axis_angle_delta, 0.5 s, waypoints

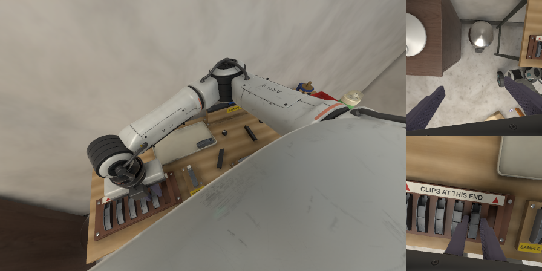R 327 22 835, 0 -1 -100, -19 -98 1, 25. L 323 493 1125, 0 0 -100, 0 -100 0, 128. Base. Head -35 52. Camera 132 -43 1311, 50 -35 -79, -57 -82 0

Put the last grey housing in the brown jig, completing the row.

right position: 0.1 -0.2 1.9; rotation: -0.07 -0.16 -0.98 0.5
left position: 0.0 0.0 0.0
base: 0.0 0.0 0.0
